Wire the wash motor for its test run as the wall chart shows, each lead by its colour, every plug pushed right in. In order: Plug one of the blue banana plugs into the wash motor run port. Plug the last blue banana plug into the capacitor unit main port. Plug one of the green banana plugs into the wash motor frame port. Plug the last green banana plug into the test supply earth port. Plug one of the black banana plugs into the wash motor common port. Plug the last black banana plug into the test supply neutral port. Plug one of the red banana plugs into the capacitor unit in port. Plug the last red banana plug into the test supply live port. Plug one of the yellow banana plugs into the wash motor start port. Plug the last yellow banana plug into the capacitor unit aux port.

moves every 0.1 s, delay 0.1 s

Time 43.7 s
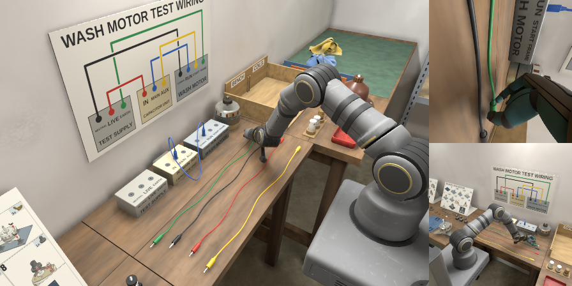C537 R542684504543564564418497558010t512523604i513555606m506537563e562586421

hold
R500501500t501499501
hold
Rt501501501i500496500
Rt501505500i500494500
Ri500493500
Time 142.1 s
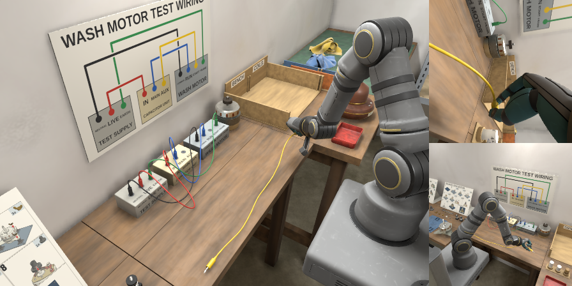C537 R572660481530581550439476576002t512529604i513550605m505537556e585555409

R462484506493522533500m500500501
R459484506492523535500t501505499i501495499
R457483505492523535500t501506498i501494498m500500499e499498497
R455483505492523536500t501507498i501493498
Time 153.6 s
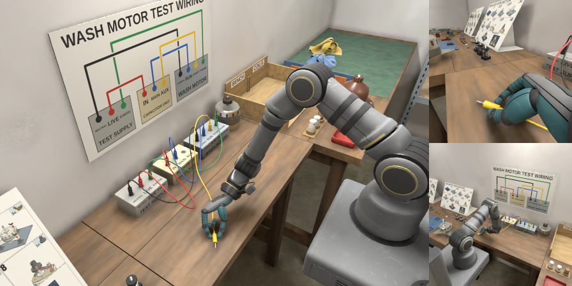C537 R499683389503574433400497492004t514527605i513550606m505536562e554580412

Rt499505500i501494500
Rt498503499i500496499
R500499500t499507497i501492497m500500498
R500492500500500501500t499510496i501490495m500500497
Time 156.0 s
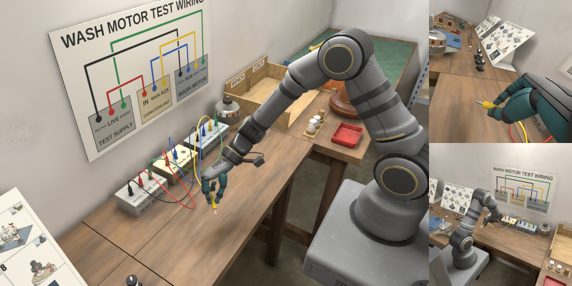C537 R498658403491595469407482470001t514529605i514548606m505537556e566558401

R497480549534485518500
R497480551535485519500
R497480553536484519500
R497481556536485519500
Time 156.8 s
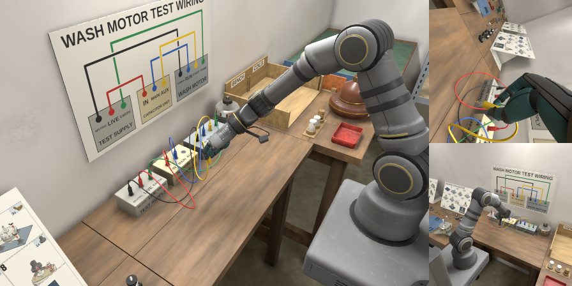C537 R496646437455584530430488430001t514529605i514548606m505537556e573555403

R478484567531487516500
R464488565525489513500t501506498m500500501
R450494559518493510500t502507498i501493498
R444501551512495507500t502508497i501492497m500500499
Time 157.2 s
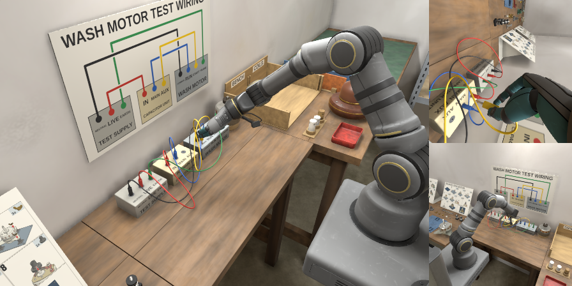C537 R487641458439565545441500419001t515529605i514548606m505537557e570563411

R452517537t501509497i501491497e474550525
R466532523t500510497i501490497m500500498
R482544511t500511497m500500498
R493548505i502490496
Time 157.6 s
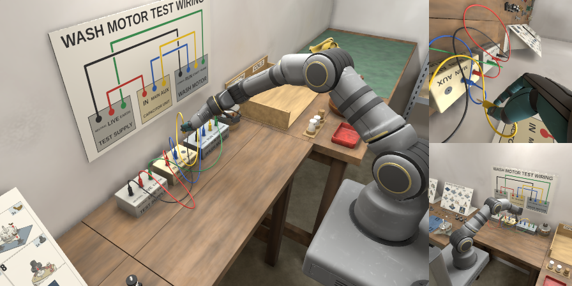C537 R475650468436560547443503418000t516530605i513548606m505537555e563577418

R498543501t500510497i502489496m500501498
R500534500t500508497i502491496
R500521500t499505498i501494498
Rt498505498m500499502
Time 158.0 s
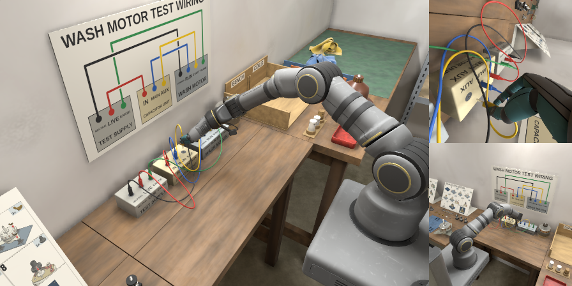C537 R474660468436560547443503418001t515529605i514548606m505538553e562584420

hold
Rm500499503
Rt499506499
hold
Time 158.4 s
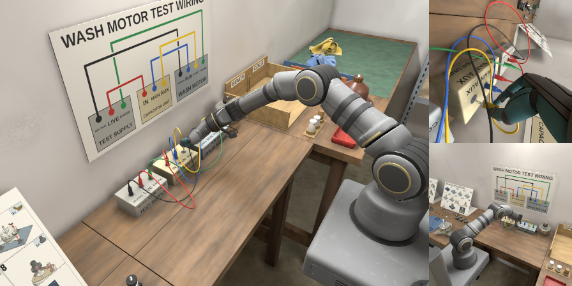C537 R474661468436560547442503418001t513529604i514548606m505537556e561585421

hold
hold
hold
R500500500499500502500
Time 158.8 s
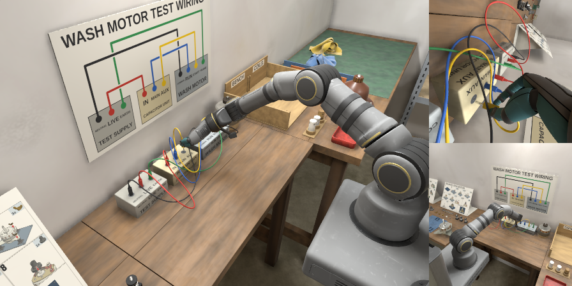C537 R474661468436560547442503418001t513529605i514548606m505537556e561585421

R500501500497500503500
R500502500496500504500
R500502500496500504500
R501502500497500503500
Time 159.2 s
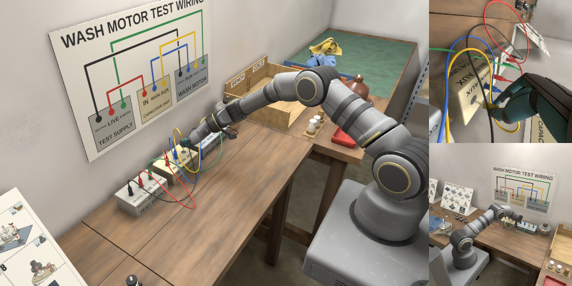C537 R474661468434560545442498418001t513529605i514548606m505537556e562586422

hold
R501500500499500501500
R500500500
hold
hold
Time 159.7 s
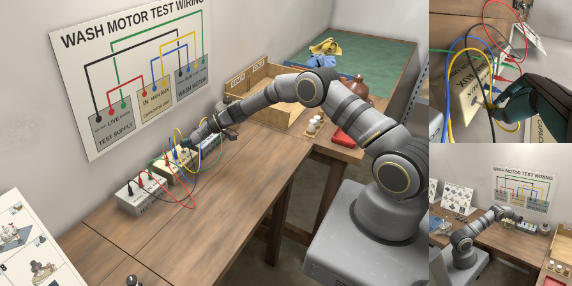C537 R474662468433559544442496418001t513529605i514548606m505537556e562587422

R500501499
R500502499
R500504499
R500505500
R500504500
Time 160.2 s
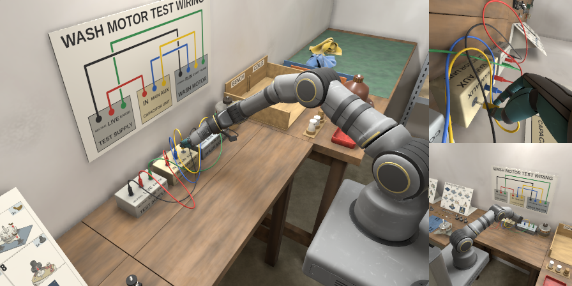C537 R474662467433559544443496418001t513529605i514548606m505537556e562588422

hold
hold
hold
Rt501505498i501495498m500500501
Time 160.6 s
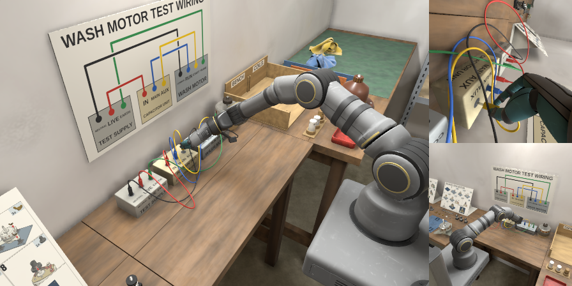C537 R474663467433559544443496418001t512529605i514548606m505537556e562588422

Rt501502499i500499499m500500502
Rt500498500i499504500
Rt500497500i499505500m500500502
Rt500497500m500500502
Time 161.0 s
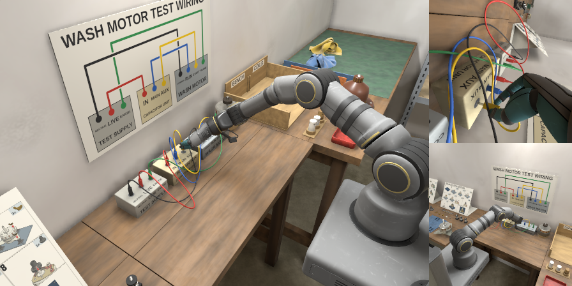C537 R474663467433559544443496418004t512527605i513551606m505537558e562588422

Rm500500502
Rm500500502
Rm500500502
R500500501500500499500
R499499502499500497500m500500501
R498498504499500496500m500500501
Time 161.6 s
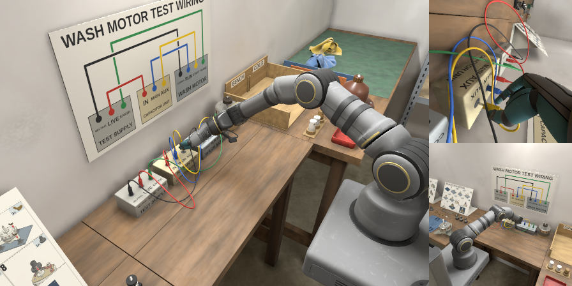C537 R474663468433560544442496418007t512525605i513553606m505537562e562588422

R497497504499500495500
R498497504499500495500
hold
hold
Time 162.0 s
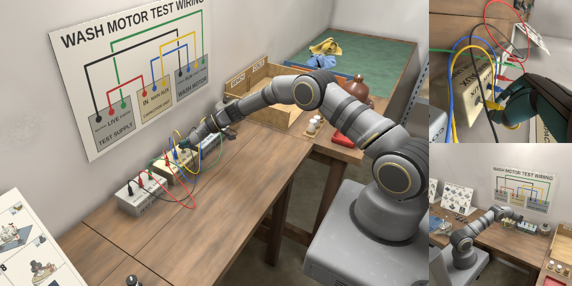C537 R473663469436564543442498418007t513525605i513553606m505537562e560589421

hold
hold
hold
Rt500505500i500494500
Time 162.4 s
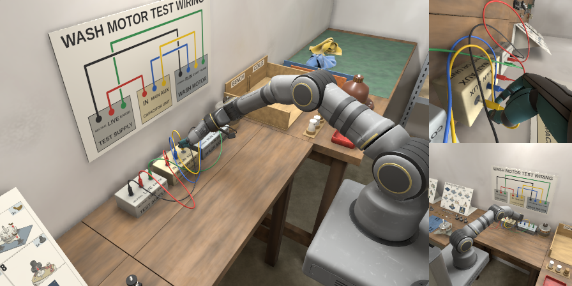C537 R473663469437564543442498418007t513525605i513553606m505537562e560589421

hold
Rt500505500i501494500
Rt500505499i501493498
Rt502517494i504482493m500500498
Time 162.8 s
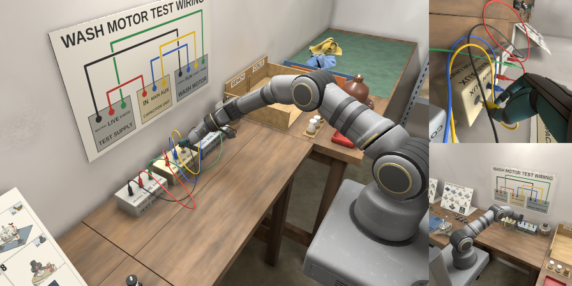C537 R473663469437564543442498418002t513528605i513549606m505537562e560589421

Rt503527488i505472486m500500497
Rt504530485i504470483
Rm500500497
hold
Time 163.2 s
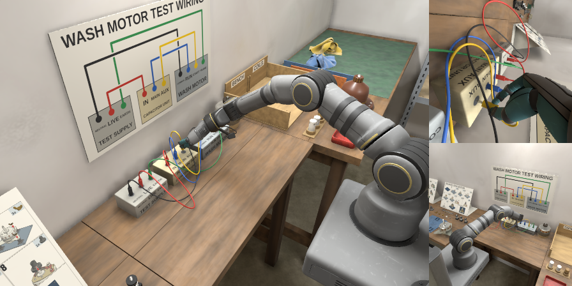C537 R473663468437564543442498418000t512530605i515547606m505537560e560589421

Rm500500497
R500501501
R501504500t505519491i504482490m500500497
R502507500t506516493i503485492
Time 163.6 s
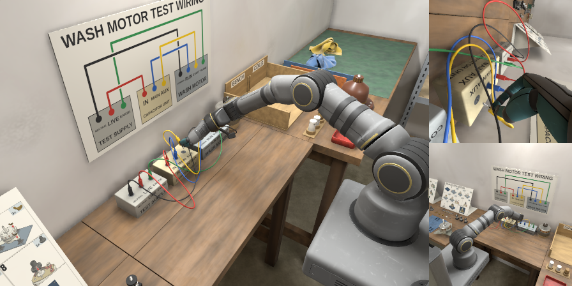C537 R474663469437564543442498418000t508543600i516532599m505537556e560589421

R502510500t505494505i498510506m500500506
R502512500t504493505i498510506m500500507
R501512501t505495505i499507504
R501510501t506499503i499502501
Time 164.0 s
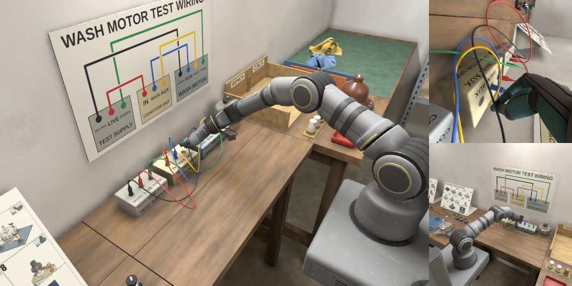C537 R474666469437564543442498418000t507540603i515538604m505537561e560591422

Rt506502501
Rt507512496i502489495m500499499
Rt508523490i504480488m500499498
Rt510529485i506474482m500500497
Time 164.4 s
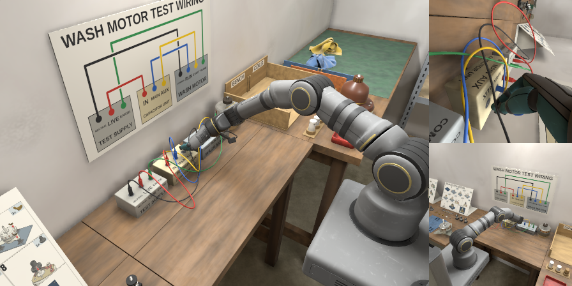C537 R474668469437564543442498418000t506540604i515536603m505538562e560592422

R500500500i505477484
Ri504483487m500500497
Ri503488491m500500498
Rt509520489i502492494m500500498
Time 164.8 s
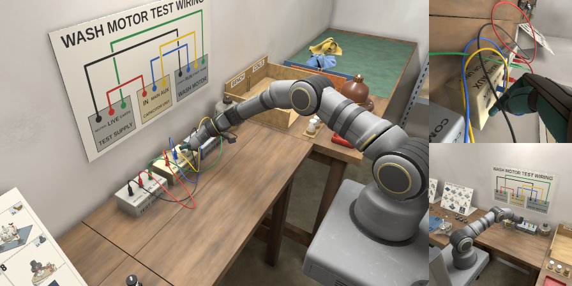C537 R474668469437564543442498418000t507549600i518523596m505541559e560593422

R501498499t509519490i501494495
R505494497t508508496i500501500m500499500
R509487493t505489503i497518507m500496503
R513478487498501498500t505481504i495528509m500497502
R514469480496503495500t503481504
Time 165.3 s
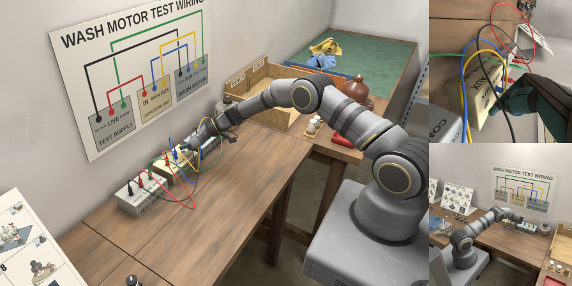C537 R476665467437564543442498418000t508544601i516533600m505539561e561588422

R513462472493506490500t504483503i497519505m500497501
R510459466490509486500t506484504
R508460465489510485500m500499500
R506463467489510486500m500499500
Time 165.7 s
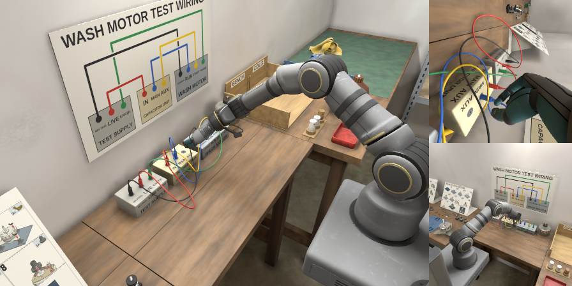C537 R480654458448574542436498423004t512528604i513551605m505537562e562572414

R505471475492508488500
R504478482494506491500
R502487489
hold
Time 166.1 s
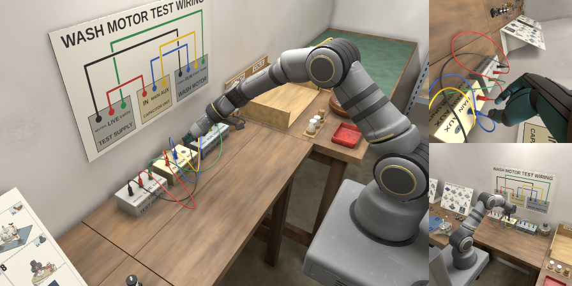C537 R481647452458582540431500428005t513527604i513552605m505536562e562565406

hold
hold
hold
Rt500499500i500501500
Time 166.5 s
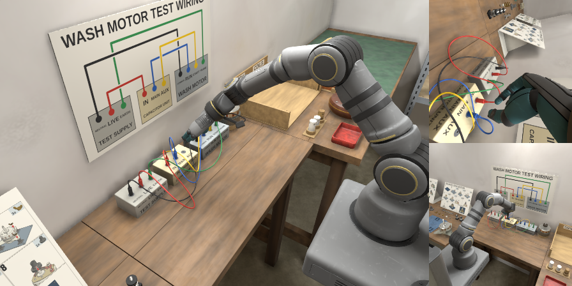C537 R481646451460583539430500428005t513526604i513552605m505536562e562564406

Rt500495502i500507502m500500505
Rt500483502i500518502m499502518
Rt500472501i502526501m498527538
Rt500470497i502527498m499549536
Rt500478497i502520497m499549522
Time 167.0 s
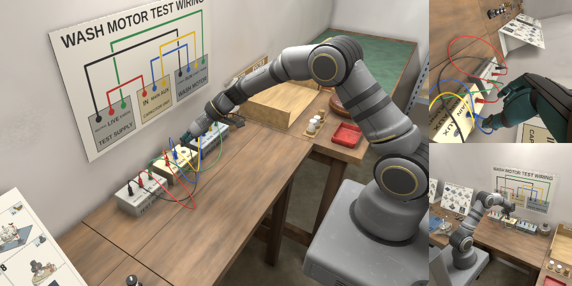C537 R481646451460583539430500428055t512500606i514578607m504559600e562564406

Ri503511497m500527504
Rm500512500
hold
Rm500503500
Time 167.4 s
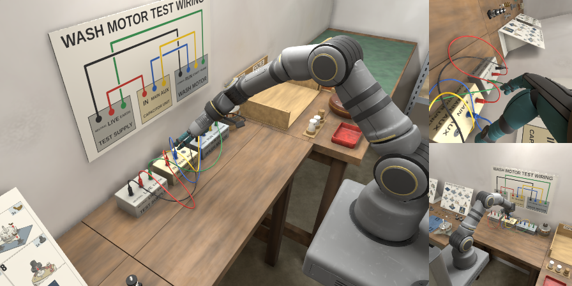C537 R481646451460583539430500428081t512490603i517586605m503589606e562564406

hold
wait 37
R498506502t500509502i500496501m500496500
R495513503t500515502i500491501m500491500
R492521505t500516501i501490500m500488500e493516512
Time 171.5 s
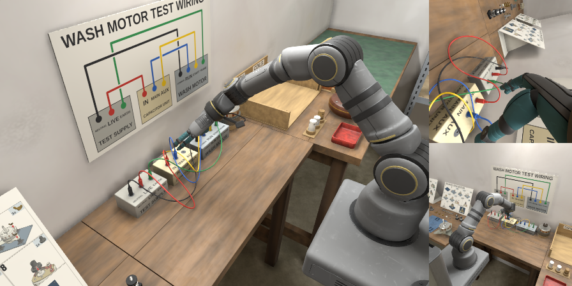C537 R481648451460583539430500428074t513497605i517581607m503585605e562565406

R489525506t500512500m500488500
R489528507t500510500i500497498m500488500
R489528507t500512500i500494499m500488500
R489527507499500500500t500514500i500489500m500488500
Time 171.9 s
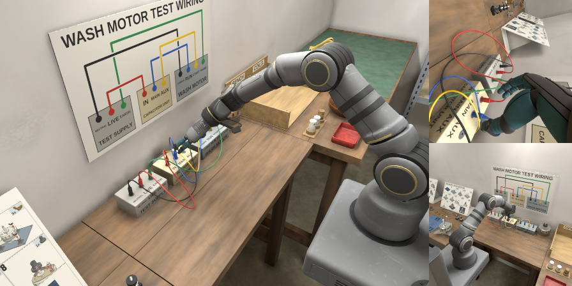C537 R477656453460583539430500428047t513512605i518574605m503570605e559571410

R490525507i500489500m500488500
R491522507t500509500i500488500m500488500
R493519506t500503500i500488500m500495500
R494517506t500503500i500494500m500495500
